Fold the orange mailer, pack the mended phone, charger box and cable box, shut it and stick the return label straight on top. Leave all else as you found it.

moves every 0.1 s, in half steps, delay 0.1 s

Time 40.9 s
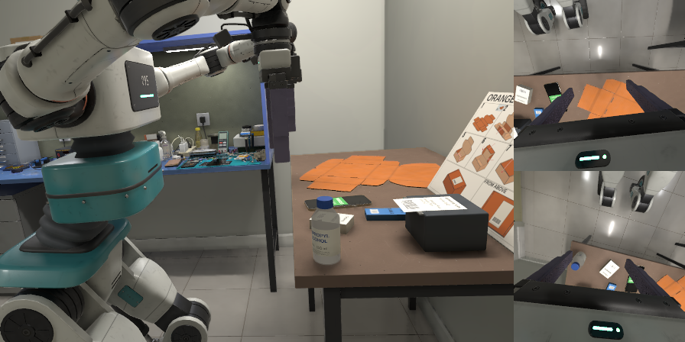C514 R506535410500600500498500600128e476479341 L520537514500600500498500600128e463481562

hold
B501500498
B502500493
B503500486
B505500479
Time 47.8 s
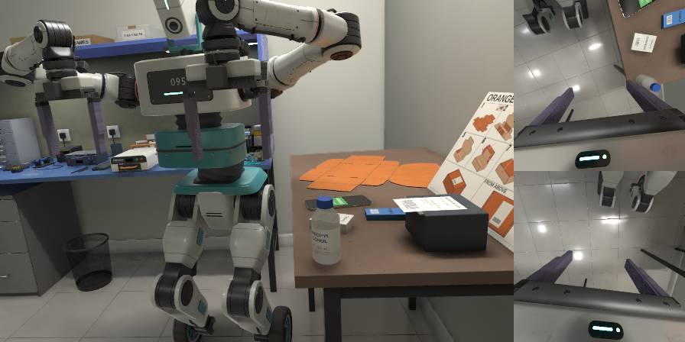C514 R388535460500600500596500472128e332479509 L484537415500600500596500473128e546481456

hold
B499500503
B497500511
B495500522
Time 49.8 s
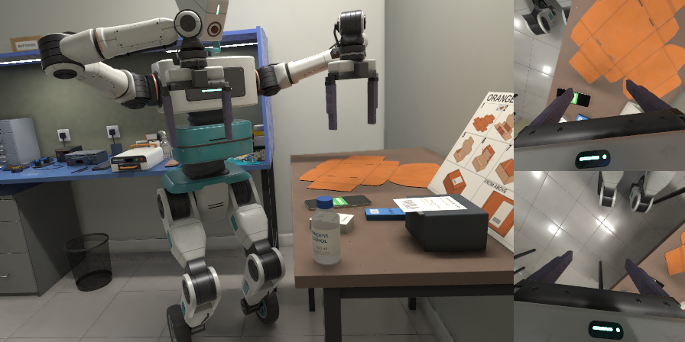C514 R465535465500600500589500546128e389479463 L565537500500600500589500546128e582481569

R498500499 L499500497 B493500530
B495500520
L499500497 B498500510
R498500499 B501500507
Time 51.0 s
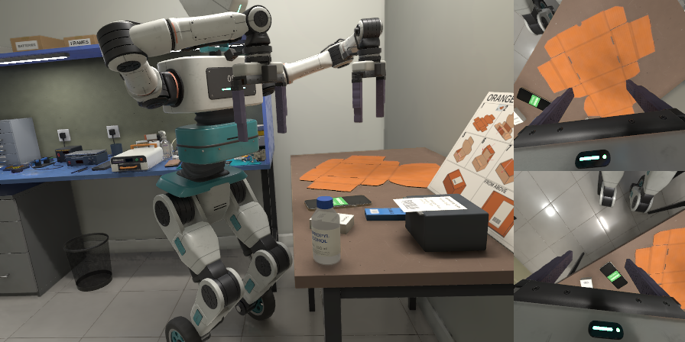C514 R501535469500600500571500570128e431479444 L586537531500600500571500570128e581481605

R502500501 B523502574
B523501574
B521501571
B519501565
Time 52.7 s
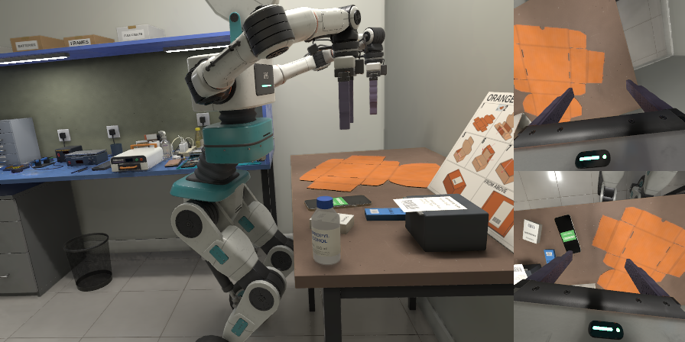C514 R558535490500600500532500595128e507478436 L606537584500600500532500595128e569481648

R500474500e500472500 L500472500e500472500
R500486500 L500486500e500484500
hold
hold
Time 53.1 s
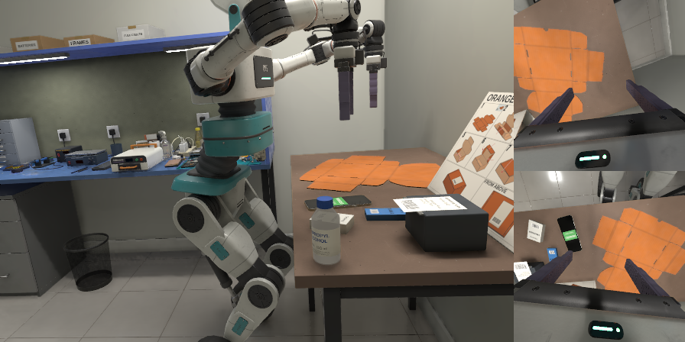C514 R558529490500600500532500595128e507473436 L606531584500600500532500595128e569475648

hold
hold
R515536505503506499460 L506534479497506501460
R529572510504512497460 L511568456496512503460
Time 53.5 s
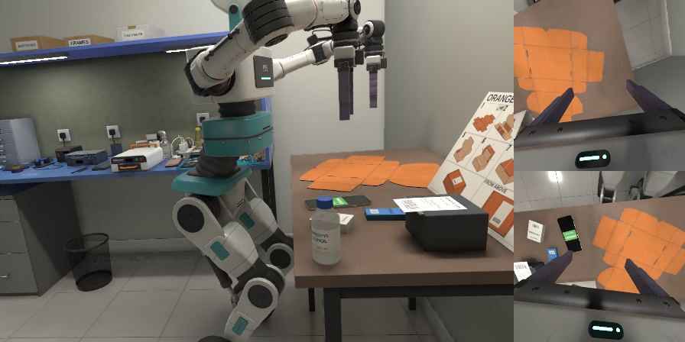C514 R558530490501600500533500595128e507473436 L607531583500600500532500595128e569475648

R534586512504512497460 L513582451496512503460
R533582514504512497500 L512580453496512500460
R533582514504514497460 L512578453496514500460
R534584512505514498460 L512578450495514502460
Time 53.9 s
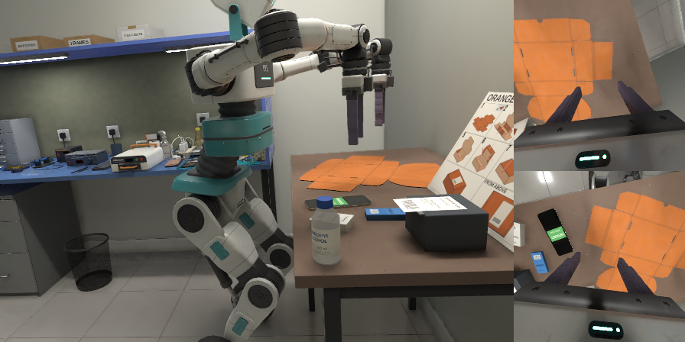C514 R565548493501600503542497591079e511481437 L609549573498600497542504591080e574482641

R534584512506512496474e516534508 L512578450495512502476
R532582512504512496500 L512580454495512502500
R524580510502510496500 L509580464496510500500e511534470
R514576507 L504576475e506530479
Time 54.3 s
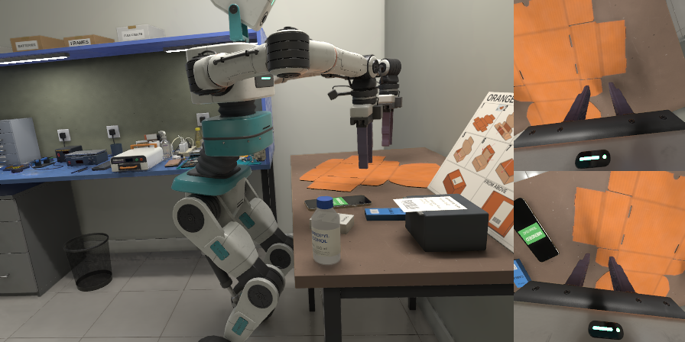C514 R572565496503600506549493587045e516489440 L612565563496600494549507587045e578490632

R506548505501502498500 L502548487498502499500e504518488
R504520502 L502520496
hold
hold
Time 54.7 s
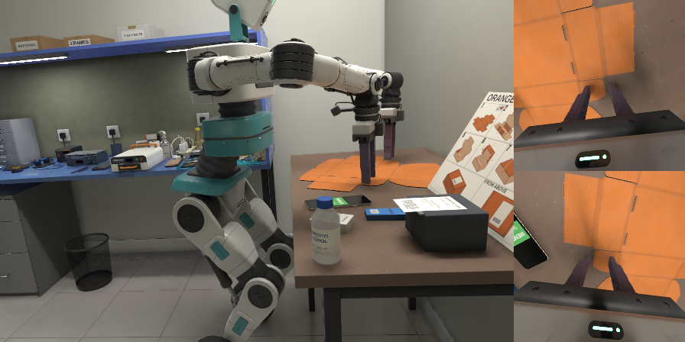C514 R574576497504600506552492585045e518495441 L612576560495600493552508585045e579495629

hold
R500512500 L501512498
R502524501 L502524496
R502520501 L501520498
R503508499 L500508500
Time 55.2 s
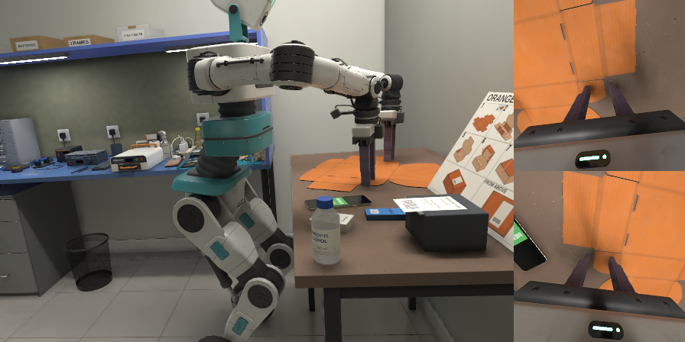C514 R574579497504600506552492585045e518496442 L612579559496600493551508585045e579496628

hold
hold
R506504505 L496504494
R510502512 L493500487
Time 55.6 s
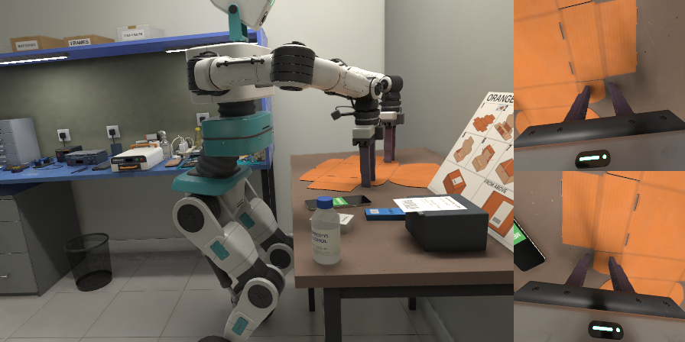C514 R574579497504600506552493585045e518496442 L612579559496600493551508585045e579496628

R514500521 L487500480
R515500523 L487500478
R508500515
R507496513 L493496487
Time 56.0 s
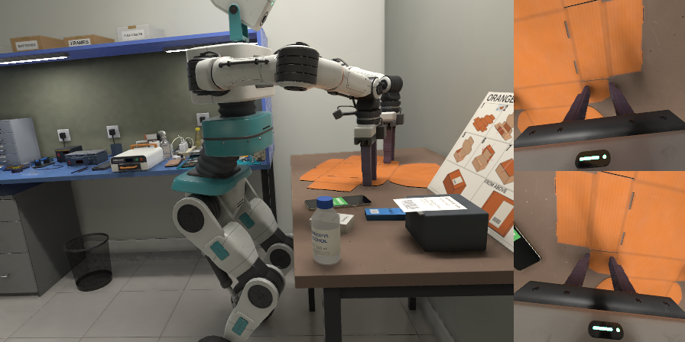C514 R576579499503600505552494585047e521496445 L611579557496600494551507586047e579496626

R507486513 L493486487
R507474513 L491474487
R510464516 L488466483
R513460522 L485464477
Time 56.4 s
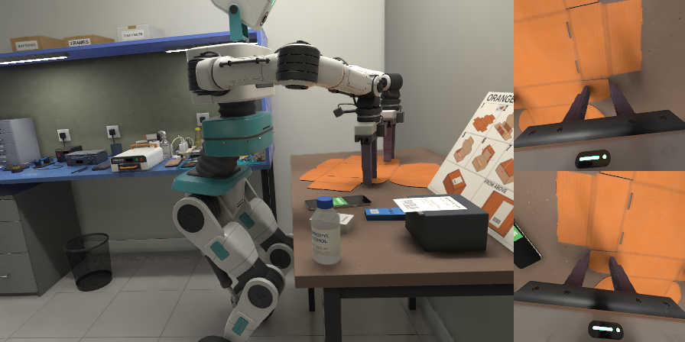C514 R576578499503600505552495585047e521495445 L611577557497600495551506586047e579495626

R517460529 L481464471
R521464535 L478466464
R524474541 L476474459
R522482538 L478484464
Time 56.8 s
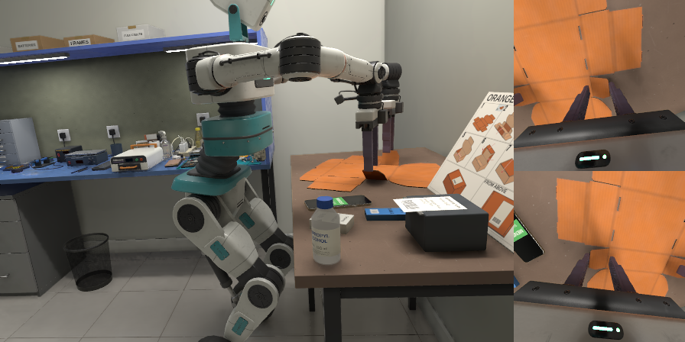C514 R578568503503600504552495585047e523491447 L609568553497600495551506586047e579491624

R504490506 L496492494
R484496474 L515498528
R483494471 L518496531
R491494487 L508494515
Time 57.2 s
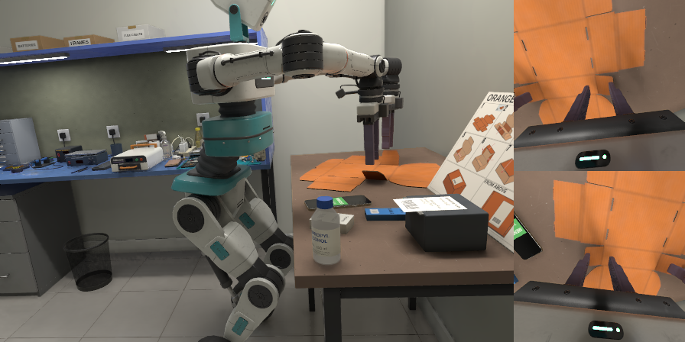C514 R580565505503600505552494585045e523490447 L608565551496600494551507586045e579490624

hold
hold
hold
R478504467496500503460 L496514531504500497460
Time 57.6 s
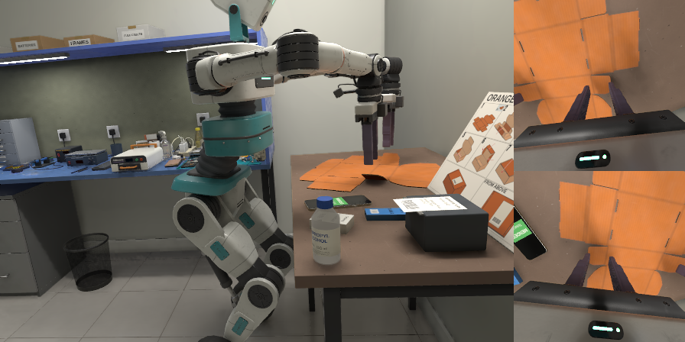C514 R578564502504600506552492585045e521490445 L609564554496600493551508585045e579490626

R460512437493500505460 L492526565507500495460
R464524442491500504460 L489530577509500496460
R478534462493500505500 L489534571509500496462e486500547
R489526481496500504500 L494546544
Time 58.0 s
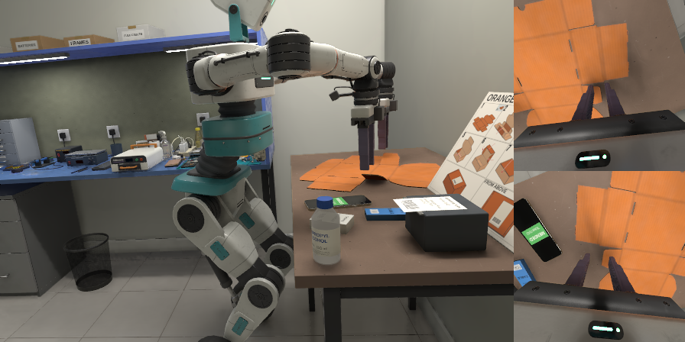C514 R572567492502600502552497585045e516490440 L608568565499600497552503586016e577491635

R496514496497500501475 L497552514
R501532503e506506505 L499544502
R505554507 L501526498
R509530513 L501512498
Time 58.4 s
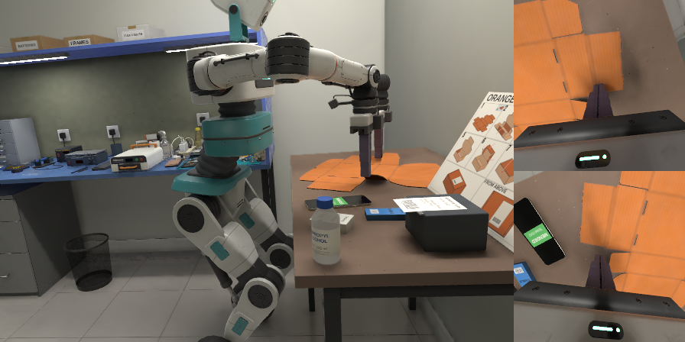C514 R570573490500600500552500586000e516492440 L607578571500600499552501586001e576494638

R513490520
R517464524500500500500
R516460526
R520464532
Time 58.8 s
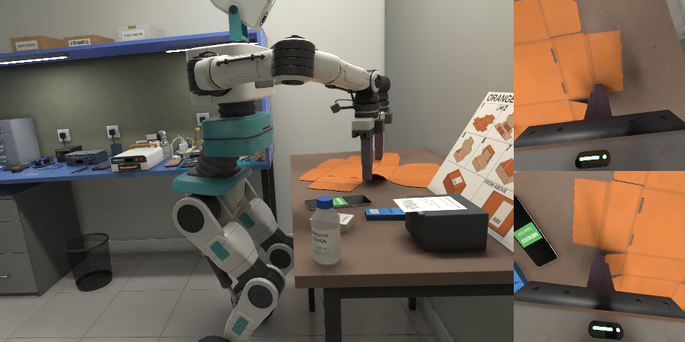C514 R573573494500600500552500586000e519493443 L607579571500600500552500586000e576494638

R523472538
R528490543504500497500
R529508546507500495500
R527514545513500493500
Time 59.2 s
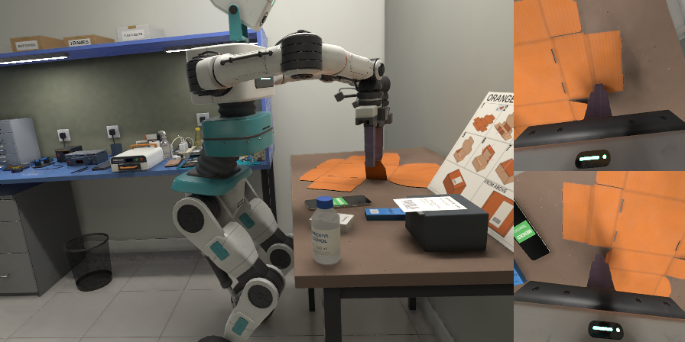C514 R578567502501600501552499586000e524490449 L607579571500600500552500586000e576494638

R528514543518500491500
R526520538520500487500
R520526532521500486500
R514532525520500487500
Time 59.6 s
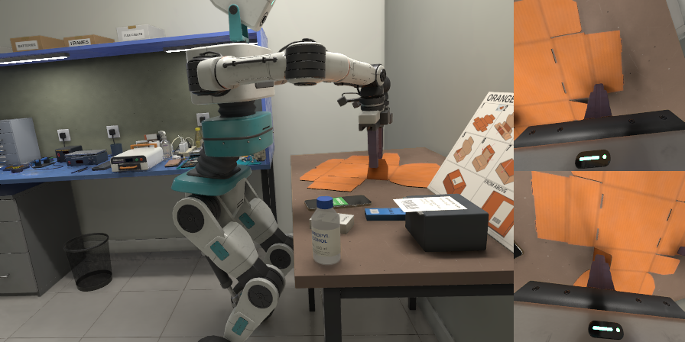C514 R583571511507599512551486585000e526495450 L607579571500600500551500586000e576494638

R512536517516500490500 L500506500
R507532508509500496500 L500496500
R503524504 L506486496
R499516502 L537488480
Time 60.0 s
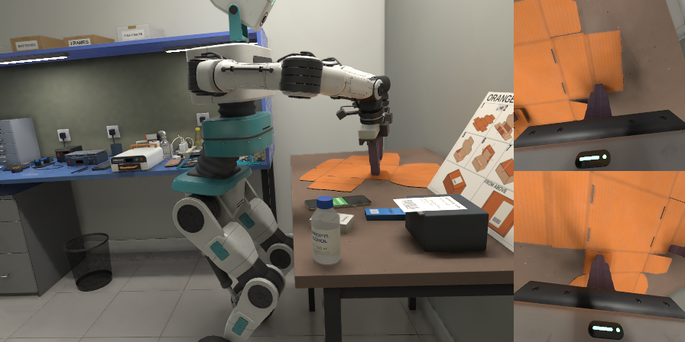C514 R586578515515596524550472582000e523501447 L607579571500600500552500586000e576494638

L561498463
L540496464
L505482471
L488468474
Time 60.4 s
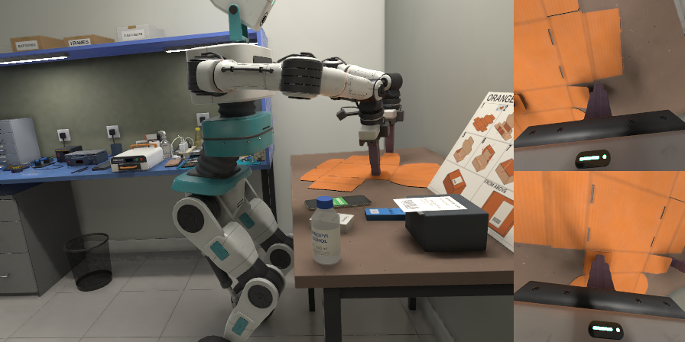C514 R586578516515596524550472582000e523501447 L615577565499600500552501586000e579494629

L485464472
L482466469
L478474462
L475492456496500503500
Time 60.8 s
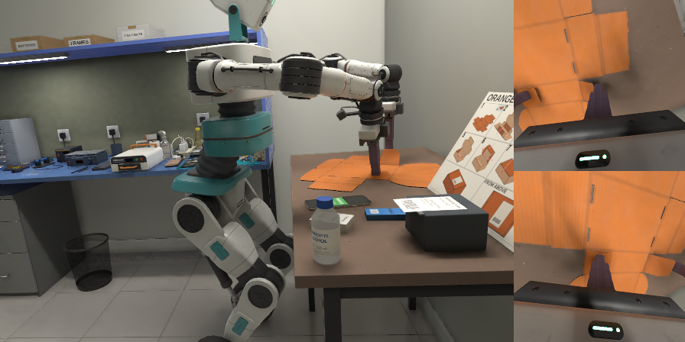C514 R586578516515596524550472582000e523502448 L612569559500600500551500586000e579491626

L474508454493500505500
L473512455487500507500
L475512456484500510500
L477520462480500513500e500518504
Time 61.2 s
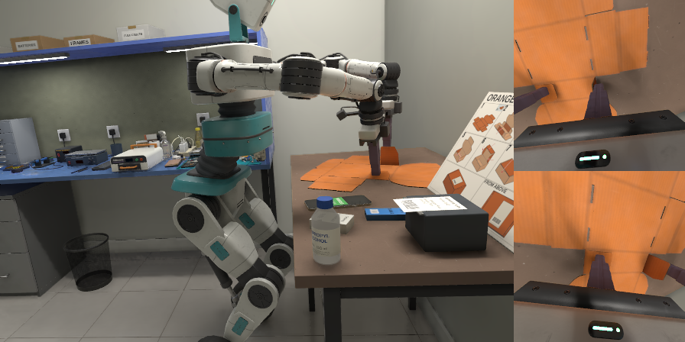C514 R586578516515596524550472582000e523502448 L606569550497600495551506586000e580492622

L481528466480500513500
L487534476481500511500
L492538485484500510500
L497532492490500506500
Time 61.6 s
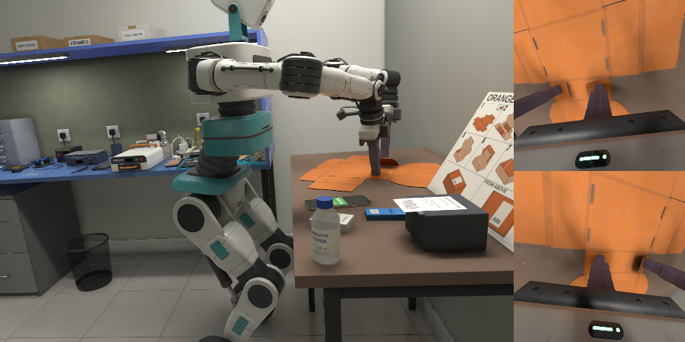C514 R586578516515596524550472582000e523501448 L602574542488597480550523583000e580497623

L499524497
R497512501
R498506499 L500506500
R494488495495500506500 L504486506506500496500
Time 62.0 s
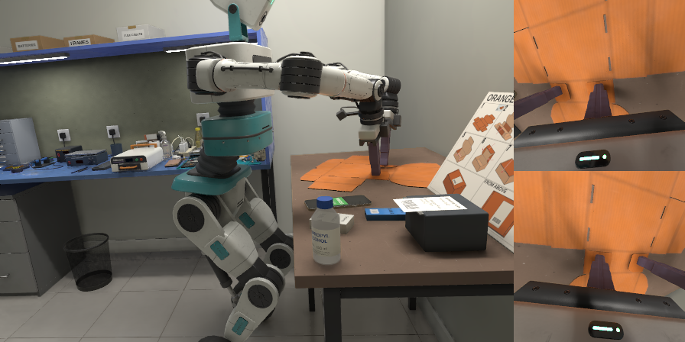C514 R586578516515596524550472582000e523501448 L601578541486596476549528582000e579500624

R489468486487500509500 L511466514513500491500
R483456471481500511500 L518456527520500487500
R476460459478500513500 L522462540522500487500
R470478452480500513500 L530478548519500489500
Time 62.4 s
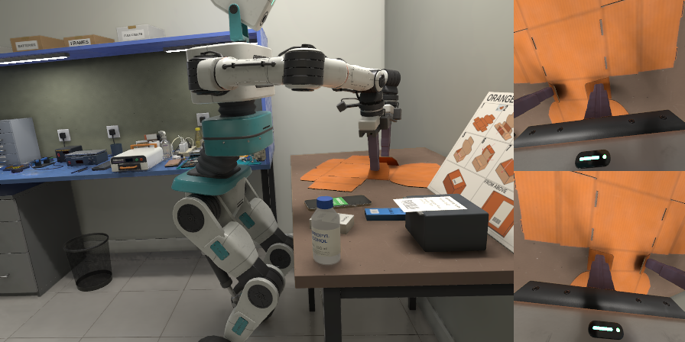C514 R584572512509598515551482584000e525496449 L603572545491598485551518584000e580495623

R464492451487500507500 L528492556513500493500
R440492463 L505492572505500498500
R417488483502500501540e453484452 L475488581499500502540
R408492510503500499540 L447490574497500501540e473486585
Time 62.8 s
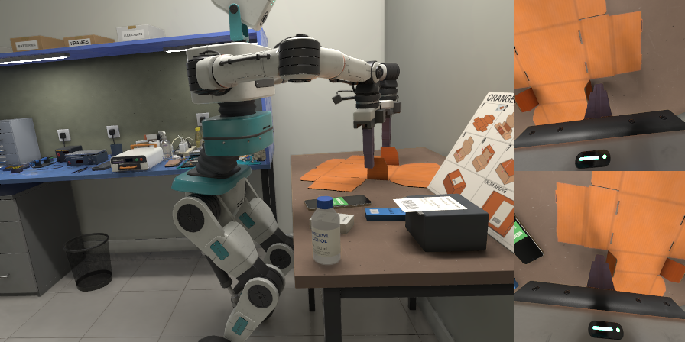C514 R574568502504600506552493585000e521492444 L608568557497600494551506586000e578491629

R410500533500500500540 L429498563499500502540
R414504547499500502540 L419504556501500503540
R416506552501500503537 L416508552501500503520
R416508552 L417508550
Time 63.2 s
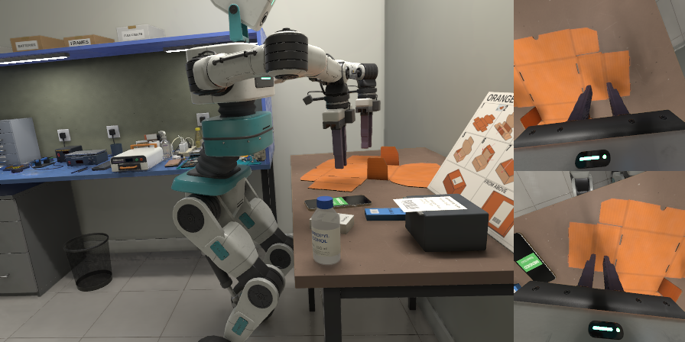C514 R555567508505600506552492585029e515490439 L593567572496600493551508585044e572490648

R419512551 L418512548
R437530542 L432532538
R455548531 L453548523
R476536517 L474536512
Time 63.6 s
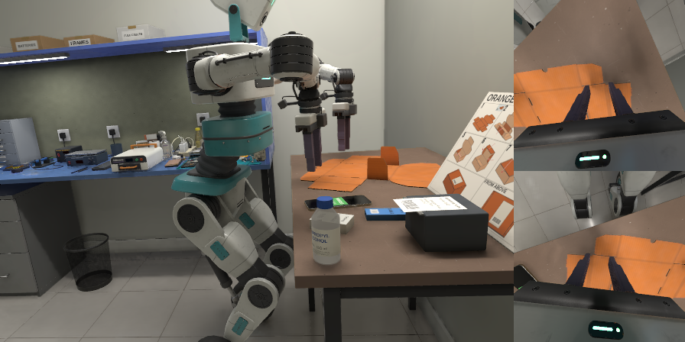C514 R539570518504600506552492585045e518492442 L577570582496600493551508585045e564492660

R493514505 L491516504
R499504502
R500502500
hold
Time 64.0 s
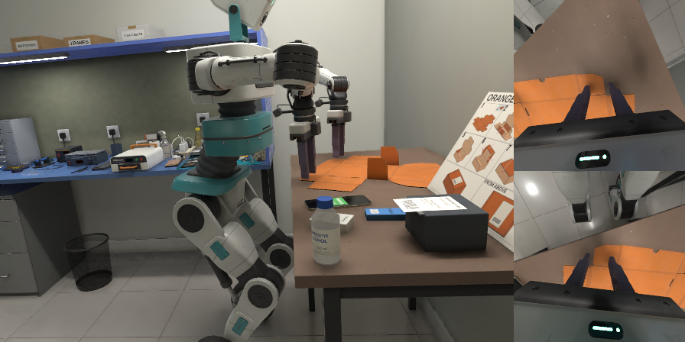C514 R535576521504600507552492585045e520496444 L573576584496600493551508586045e563494661

hold
R501512498 L499510497
R504522497500498500500 L498520495
R507516504 L496516491
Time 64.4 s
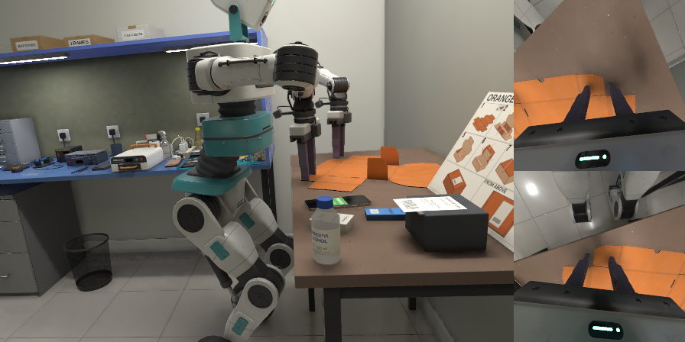C514 R535577521504600507552492585045e520496443 L572577584496600493551508585045e563494661

R510504512 L493506487e509496491
R513500520 L490502484
R510500521 L489500481
R508500515 L492500485
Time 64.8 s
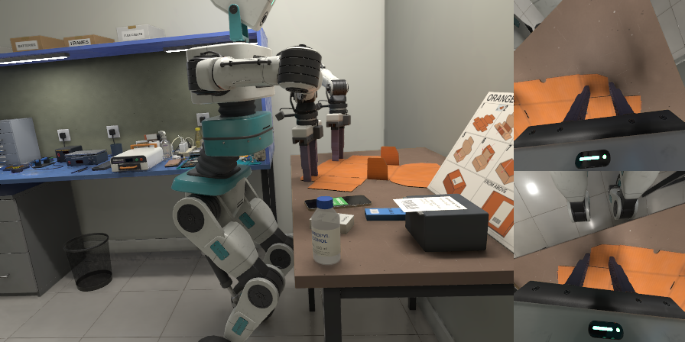C514 R536579523503600506551493586046e522497446 L571579581496600494551507586047e565495658

R507496513504500497500 L491496487
R507486513 L491486487
R509474513e501480498 L491474487495500502500
R512466517 L489468481
